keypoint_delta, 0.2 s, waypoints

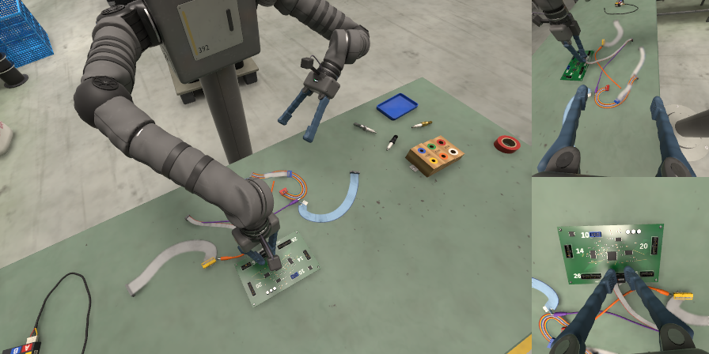R -60 658 197, 4 99 -10, -82 -2 -58, 16. L 39 538 530, -55 63 -55, -48 29 82, 124. Camera 692, -7 83 56, 100 9 0

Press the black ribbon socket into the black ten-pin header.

R500504501495499499504500505 L500500500
